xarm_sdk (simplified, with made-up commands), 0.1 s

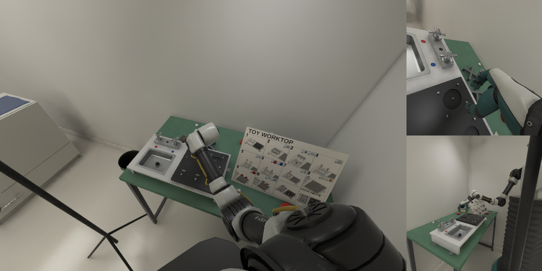R 562 -310 952, 6 -3 -100, 96 -27 7, 42, tips 15 18 124, 24 75 125, 7 76 125, -10 40 65, -21 39 59. Base. Head -30 44. Camera 63 -45 1568, 62 -36 -70, -50 -87 0
arm.set_servo_cartesian([561.8, -309.8, 951.6, 176.1, 0.4, 74.3])
arm.set_gripper_position(372)
arm.move_thumb(15.0, 18.4, 124.1)
arm.move_index(23.9, 75.0, 124.9)
arm.move_middle(6.5, 75.8, 125.0)
arm.move_ring(-9.7, 40.1, 65.4)
arm.move_little(-21.4, 39.1, 59.5)
base.move(0.0, 0.0, 0.0)
head.move(-30.1, 44.0)

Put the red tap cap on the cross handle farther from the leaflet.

arm.set_servo_cartesian([507.1, -336.2, 945.8, 176.8, 0.5, 71.5])
arm.move_thumb(15.0, 18.1, 124.1)
arm.move_index(23.4, 75.2, 125.5)
arm.move_middle(6.5, 76.3, 125.0)
arm.move_ring(-9.7, 40.2, 66.2)
arm.move_little(-21.3, 39.1, 59.4)
base.move(0.3, 0.0, 0.0)
head.move(-29.9, 44.0)
